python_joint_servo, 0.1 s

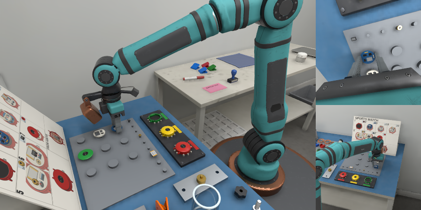R joints 10 7 106 0 67 -22, 690 -116 826, 0 0 -100, -20 98 0, 39. Camera 707 527 1302, -23 -82 -53, -96 29 -3
arm.servo_j([0.182, 0.118, 1.856, -0.001, 1.163, -0.380])
arm.gripper.move(0.039)

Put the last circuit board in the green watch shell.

arm.servo_j([0.183, 0.118, 1.855, -0.001, 1.163, -0.382])
arm.gripper.move(0.036)
